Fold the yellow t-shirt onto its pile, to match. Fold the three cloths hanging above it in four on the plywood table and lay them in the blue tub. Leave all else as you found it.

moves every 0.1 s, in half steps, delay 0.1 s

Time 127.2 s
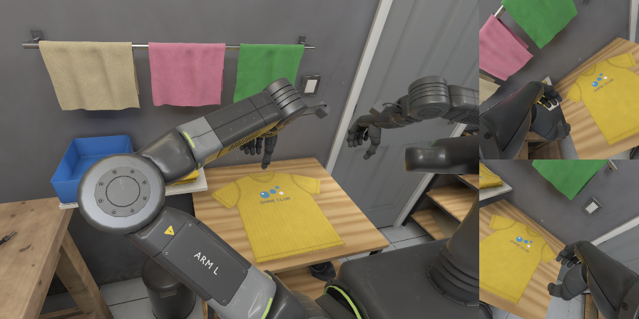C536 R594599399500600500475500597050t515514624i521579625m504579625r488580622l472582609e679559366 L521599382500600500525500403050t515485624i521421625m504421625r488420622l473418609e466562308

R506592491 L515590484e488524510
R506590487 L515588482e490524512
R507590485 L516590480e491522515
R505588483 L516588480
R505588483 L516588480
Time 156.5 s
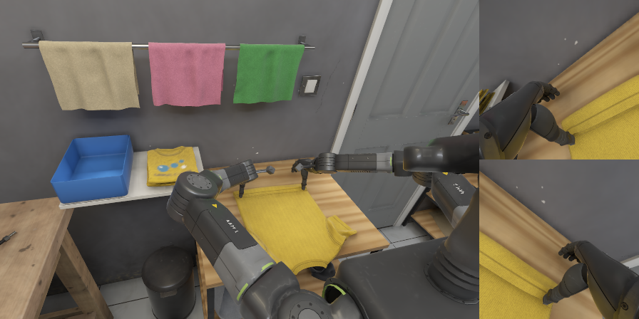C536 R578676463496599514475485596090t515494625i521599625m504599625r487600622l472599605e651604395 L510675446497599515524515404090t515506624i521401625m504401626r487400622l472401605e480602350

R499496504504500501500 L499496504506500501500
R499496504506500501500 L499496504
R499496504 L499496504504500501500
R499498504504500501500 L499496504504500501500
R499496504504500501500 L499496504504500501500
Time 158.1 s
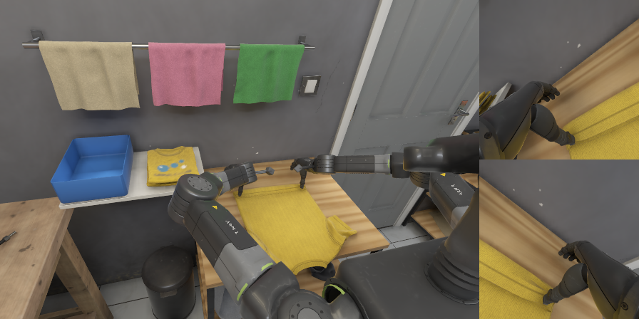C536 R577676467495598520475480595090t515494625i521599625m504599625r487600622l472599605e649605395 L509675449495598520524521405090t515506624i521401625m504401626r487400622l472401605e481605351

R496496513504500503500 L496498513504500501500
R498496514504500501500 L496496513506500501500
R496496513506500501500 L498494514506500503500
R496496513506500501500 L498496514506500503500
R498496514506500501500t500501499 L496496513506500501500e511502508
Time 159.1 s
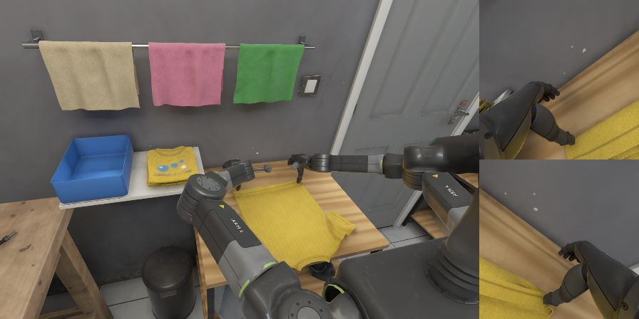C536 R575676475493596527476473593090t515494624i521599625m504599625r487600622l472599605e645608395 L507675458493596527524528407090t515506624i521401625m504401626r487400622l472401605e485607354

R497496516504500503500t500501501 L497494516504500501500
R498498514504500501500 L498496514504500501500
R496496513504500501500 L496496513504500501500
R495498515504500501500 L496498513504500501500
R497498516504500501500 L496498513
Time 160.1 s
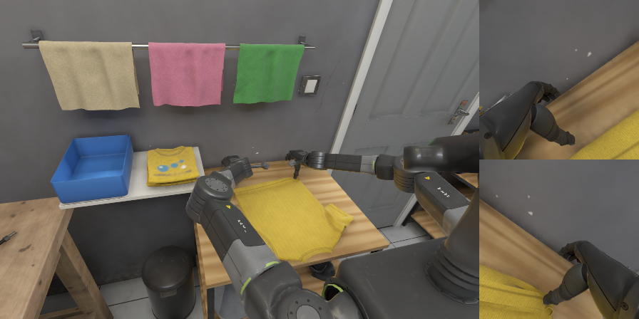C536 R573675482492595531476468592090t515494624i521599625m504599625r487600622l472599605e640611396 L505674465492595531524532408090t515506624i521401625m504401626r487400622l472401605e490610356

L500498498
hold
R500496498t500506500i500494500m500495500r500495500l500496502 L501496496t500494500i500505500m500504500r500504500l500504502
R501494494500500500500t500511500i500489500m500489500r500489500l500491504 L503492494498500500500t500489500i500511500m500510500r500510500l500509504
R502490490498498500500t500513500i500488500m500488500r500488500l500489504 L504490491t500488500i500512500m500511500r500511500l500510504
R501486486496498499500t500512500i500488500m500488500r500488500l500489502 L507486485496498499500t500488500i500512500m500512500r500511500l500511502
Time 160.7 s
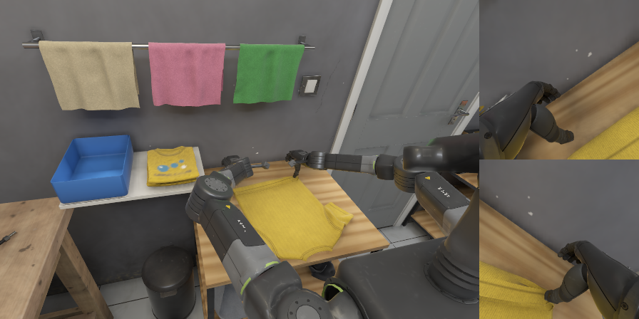C536 R573675482492595531476468592074t515502624i521591625m504592625r487592622l472593608e640611396 L505674465492595531524532408074t515498624i521409625m504408626r487407622l472407608e489610356

R501486484494498499500t500512500i500488500m500488500r500488500l500488500e500480500 L506486481494496499500t500488500i500512500m500512500r500511500l500512501
R499486484494496499500t500512500i500488500m500488500r500488500l500489500e500480500 L508486481492498499500t500489500i500512500m500512500r500512500l500511500
R499488484494496497500t500510500i500488500m500488500r500488500l500489500 L508488481494498499500t500490500i500512500m500512500r500512500l500511500
R501492484494496497500t500509500i500488500m500488500r500488500l500488500 L508492479494496499500t500491500i500512500m500513500r500512500l500511500
R501494482494496499500t500509500i500488500m500488500r500488500l500489500 L508494479494496499500t500491500i500512500m500513500r500513500l500511500e500484500
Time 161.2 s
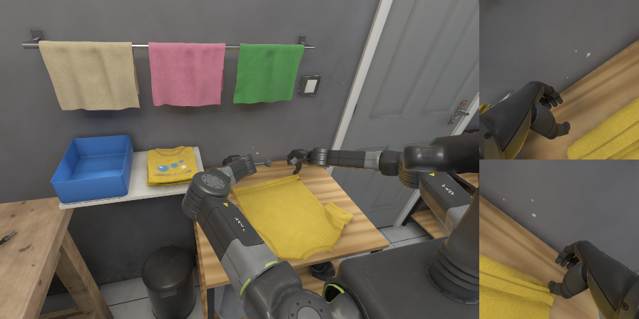C536 R573672478493596526473473592038t515520624i521572625m504573625r487574622l472574610e642606396 L507671460492596526526527407039t515481624i521428625m504427626r487425622l472425609e488606355

R501496482494496499500t500510500i500495500m500495500r500495500l500495500 L508498479494496497500t500490500i500506500m500506500r500511500l500505500e498486498
R501496484494496499500t500509500i500495500m500495500r500495500l500496500 L510496479496496497500t500491500i500505500m500506500r500506500l500505500e498492500
R501498484t500504499i500496499m500498499r500496500 L508498477496496499500t500494499i500505499m500503499r500503500
R501500484496496499500t500499500i500498500m500498500r500498500 L508498477494496499500t500499500i500502500
R501500484496496497500t500503500i500498500m500499500r500498500 L508500479494496499500t500498499i500501499m500501499
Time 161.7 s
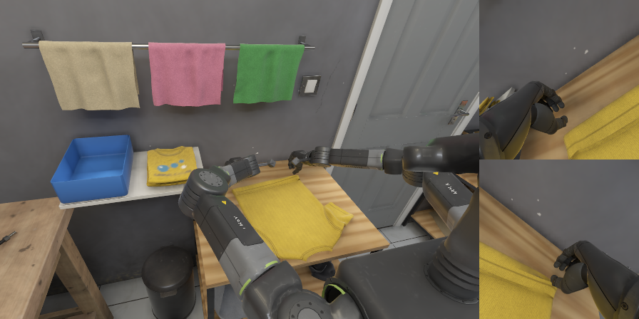C536 R573672474493598521469478593016t515531624i521561625m504563625r487563622l472564609e644604395 L509671454493598521531522407015t515469624i521439625m504439625r487438622l472435610e486603354

R501498484496496497500t501512497i500495498m500497499 L510498479496496499500t501490497i500504498m500503499
R503498484496496499500t500502500i501500500m500499500 L508500477496496499500t500499500i500500501m500499500
R503500484496496499500i500502500 L508498479496496497500t500495499i500502500m500501500
R501500484496496499500 L508500479496496499500t501492498i500505499m500502500
R501500484496498499500 L508500479496498499500t500503501i500499500m500499501
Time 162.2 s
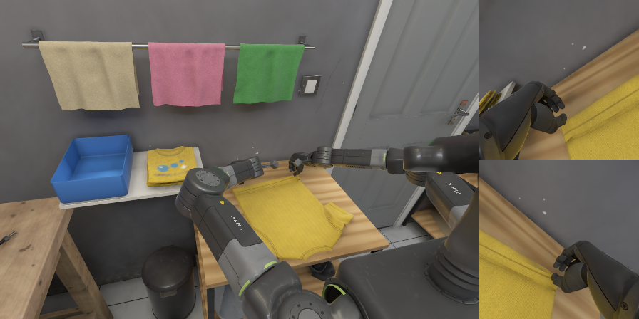C536 R574673470494598517465482592013t515533624i521561625m504562625r487562622l472564609e646604395 L511672449494598517534518408006t516462623i521442624m504440625r487438622l472436610e485602353

R503500484496498499500 L508502477496498499500
R501500482496496497500 L508502477496496497500i500495501
R501502484496496497500 L510504479
R501504484 L509506481496498499500
R501508484496500499500 L508508481496498499500
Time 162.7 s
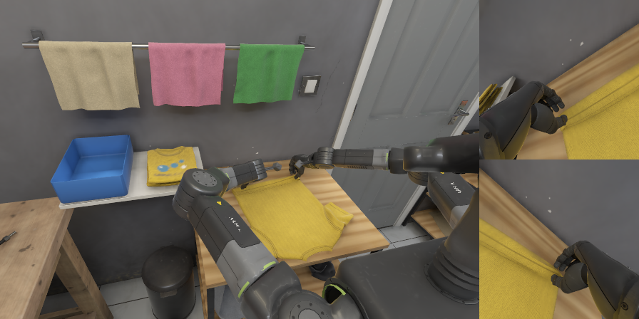C536 R574674467495599514463485592014t515533624i521561625m504562625r487562622l472564609e647603395 L513673445495599515536516408014t515467624i521439625m504438625r487438622l472436610e483602352

R501510484496498499500 L508510481
R501512484 L507512483498500500500
R501510486 L505510485496500499500e504498503
R502508488498500500500 L504508487
R501506492 L503504492
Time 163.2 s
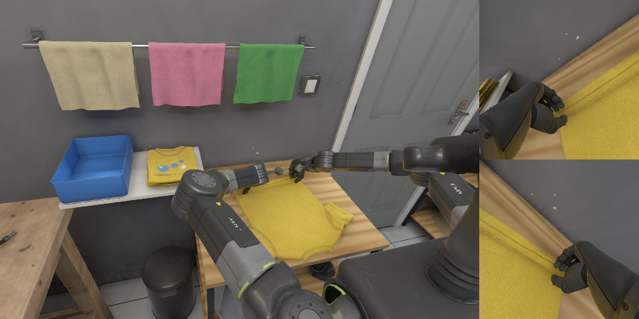C536 R574677463495599512462487592014t515533624i521561625m504562625r487562622l472564609e649604395 L515676440495599511537513408014t515468624i521439625m504438625r487438622l472436610e483602352

hold
L500498498
hold
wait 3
R501496496
hold
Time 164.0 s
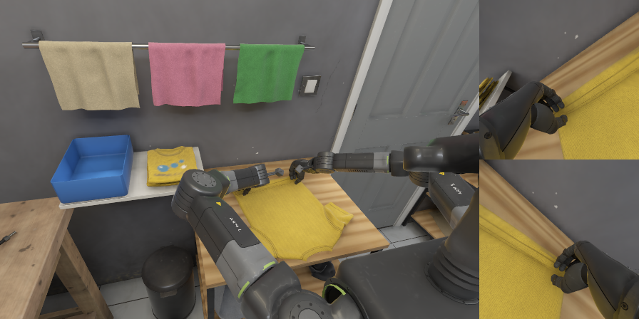C536 R574678463495599511462488592014t515533624i521561625m504562625r487562622l472564609e649604395 L515677440495599511537512408014t515468624i521439625m504438625r487438622l472436610e483602352

R500496498
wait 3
L500500498
R500500498
R500502498 L500502498
R500502498
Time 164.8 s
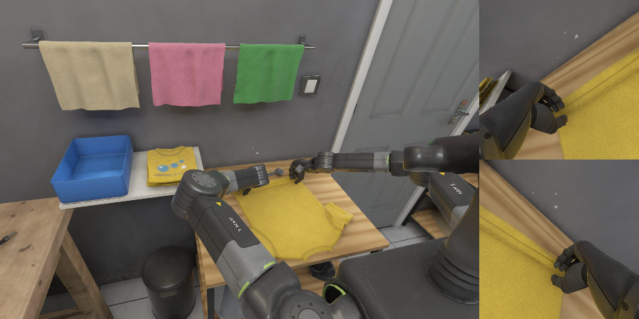C536 R574678463495599511462488592014t515533624i521561625m504562625r487562622l472564609e649604395 L515677440495599511537512408014t515468624i521439625m504438625r487438622l472436610e483602352

R500502498 L500502498
R500502498
L500502498
R500500498 L500502500
R500502498
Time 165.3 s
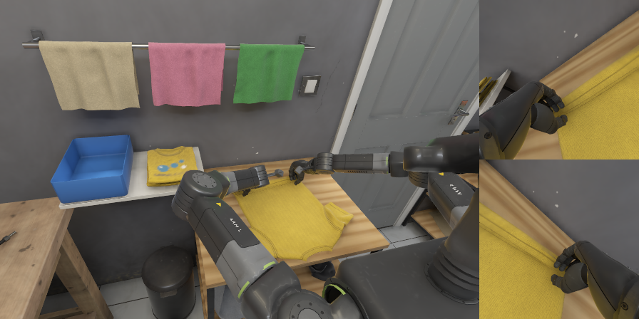C536 R574679463495599511462488592014t515533624i521561625m504562625r487562622l472564609e648605395 L515678440495599511537512408014t515468624i521439625m504438625r487438622l472436610e483603352

L500500498
R500500500 L500502498
R500500500 L500502498
R500502498 L500502498
R500502498 L500502498
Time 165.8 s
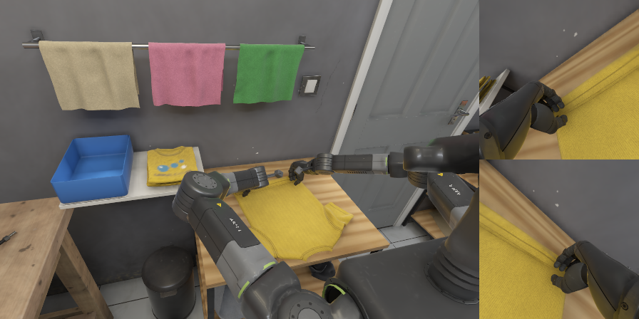C536 R574680463495599511462488592014t515533624i521561625m504562625r487562622l472564609e648606395 L515679440495599511537512408014t515468624i521439625m504438625r487438622l472436610e483604352

R500502498 L500502498
R500502498
L500500498
hold
hold
hold
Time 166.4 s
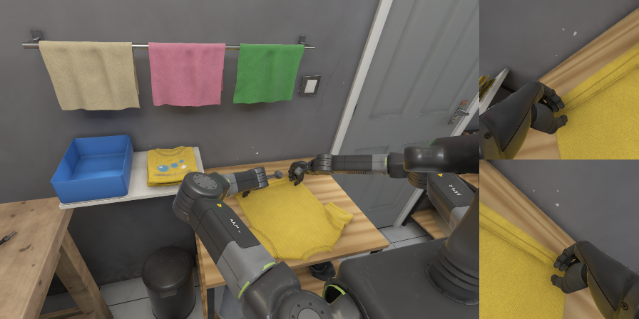C536 R574680463495599511462488592014t515532624i521561625m504562625r487562622l472564609e648606395 L515680440495599511537512408014t515467624i521439625m504438625r487438622l472436610e483604352

hold
L500500500
Rm500499501 L500502500
hold
L500502498
hold
Rm499501500
Rt500499501
Lt500501501
R500502500498500498500t501493501i500505501m500507500r500506500l501505500 L500502500498498498500t499507501i500495501m500495500r500495500l501495500
R500502502494500497500t501486500i500511501m500514499r500509500l501509500 L497502504494498497500t499514500i500489500m500489500r500491499l501491500
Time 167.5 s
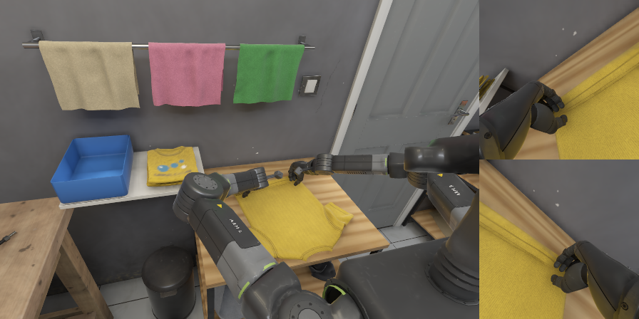C536 R574680463495599511462488592014t515532625i521561625m503561626r487562622l472564609e648606395 L515680440495599511537512408014t515467624i521439625m504438625r487438622l472436610e483604352

R497502504494500497500t501478499i500516500m501520498r500515500l500512500 L497502506492500497500t500522499i500484500m500485500r500485500l500488500
R497502504494500497500t501471499i500520500m501524498r500518500l500516500 L497502506494500499500t500529499i500482500m500484500r500482500l500484500
R497502504t501470497i500520499m501519499r500513500l500517500 L497500504496500499500t501530498i500485500m500485500r500484500l501487500
R499502504496500499500t500476497i500511500m500507501r500510500 L500500502t501525497m500489500
R499502504t500485497i500503500m500499502 L497502504498500500500i500496500
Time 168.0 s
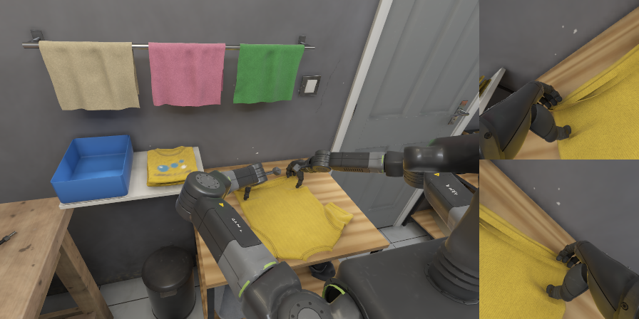C536 R573680464497600507462493592072t516501623i521587625m504590624r487583622l472587610e644606395 L514680442497600506538507408068t515499623i521416625m504416625r487415622l473415610e485605354

R497498504t499505501i500495500m500498501r500499500l500497500 L497500506498500500500t501506499m500498500l499497500
R497498504500500498500t500523503i500490500m500496500l500495500 L497498506t501500500
R497498504498500498500t500535501i500486499m500494499 L499496504500500498500t500494501l499498499
R497502504t499504501i500503500m500499500r500503500l500504500 L499498504t499491501l500499500
R499502506t500498500i500498500m500498500r500502500l500503500 L497500506498500500500t499490501
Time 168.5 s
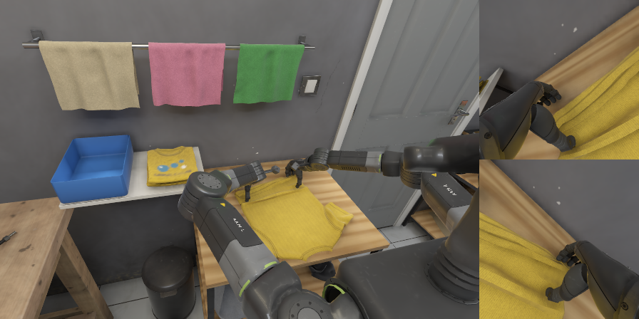C536 R572680466498600505462495592048t516518624i521577625m504584625r487583622l472585609e642607396 L514680443498600505538505408077t516505622i521413626m504413625r487413622l472412609e486605354

R499502506500500500500t500504499i500491499m500493500r500496500l500495500 L497502506t499490502
R499502504t501512499i500486499r500488500l500487500 L497502506t499492502
R497500504500500500500t500508500i500493500r500488500l500489499 L497502504t500493501
R497500506t500503500i500497500m500496500r500489500l500491499 L497502506500500500500t500492501
R497500506500500500500i500498500m500496500r500492500l500493500 L497502506
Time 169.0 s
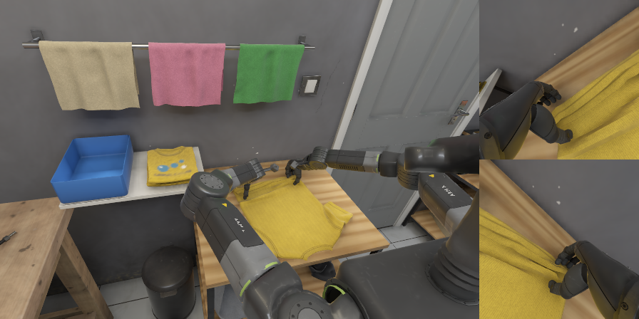C536 R572680467498600504462496592038t516521624i521569625m504578625r487575622l472576610e641608396 L513680445499600504538504408068t515496624i521413626m504413625r487413622l472410609e487606355

R499500506t500499500i500498500 L495502505t501494500
R499500504r500496500l500496500
R500500502500500500500 L498502500
Rl500498500
R500502498r500499500
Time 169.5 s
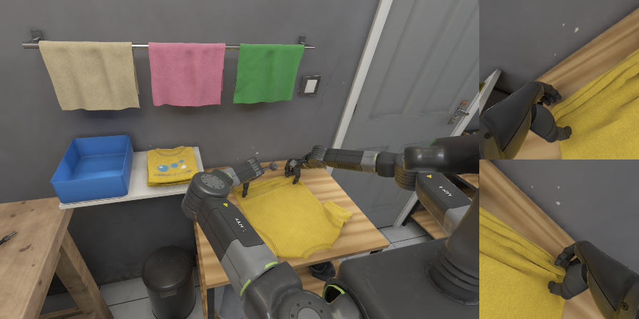C536 R571680469498600503462496592038t516518624i521567625m504574625r487566622l472568609e639609396 L513680446499600503538503408062t515491624i521413626m504413625r487413622l472410609e487606355

Rt499500500 Lt500499501
Rm500499500
Lt500500501
L500502498
Rr500499500l500499500 Lt500501500
L500502498
Lt500502500
R500492498500500500500r500500499l500501500 L500494498500500500500t500496500i500504500m500505500r500505500l500504500
R501476496498500498500i500503501m500501501r500504500l500504500 L501478496498502500500t500491500i500510500m500511500r500511500l500510500
R503452492496500497500t500501501i500506501r500508500l500508500 L501454494496506499500t500490500i500511500m500512500r500511500l500511500
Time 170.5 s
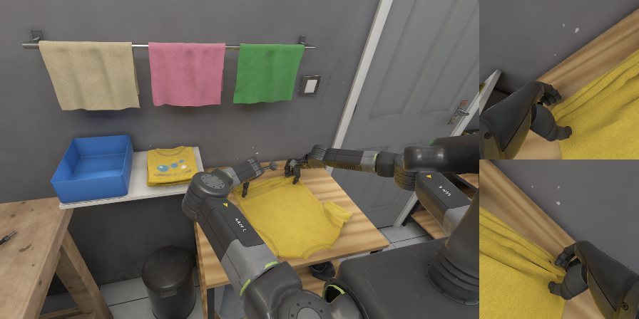C536 R571680469499600503462497592037t515518624i521567625m504573625r487565622l472567609e639608396 L513680446499600503538503407059t515489625i521416626m504415625r487416622l472414610e487605355

R505426483496500499500t500502500i500506500r500509500l500509500 L500428488496510499500t500495500i500503500m500501500r500505500l500505500
R514416470496498499500i500504500 L503418474496512499500t500501500i500501500m500501500r500501500
R522424455498496500500e548448492 L506426456498512500500t500500499i500502500m500501500r500502500l500503500e467454470
R533436443500492500500e561450489 L509438441500512500500t501489498i500508499m501506499r500502500l500502500e460456462
R536448435500490500500e568458484 L509448430500512500500t500499500i500502500m500502500r500501500l500500499e459460458
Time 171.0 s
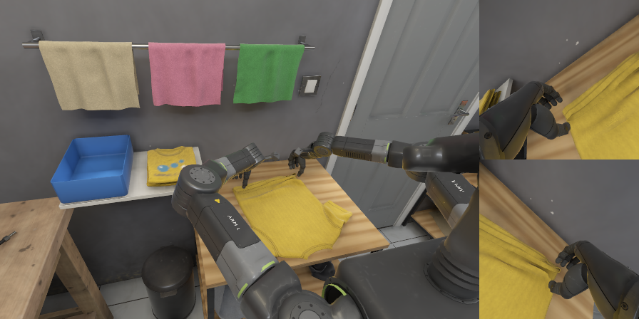C536 R574664463500600500460500592039t515520624i521574625m504574626r487574622l472577609e647598395 L513664442500600500530500405046t515483625i521423626m504423626r487424622l472422610e482597351

R539456430498488500500e571468480 L512456425498512500500t500495500i500503500m500502500l500500499
R540466426498488500500e569476478 L512464421498510500500t499504500i500498500m500499500
R537472421498486500500e567480476 L515470417498510500500t500502500
R533480419498486500500e559484476 L515478415498510500500l500500501
R531486416498486498500 L518488414498510500500
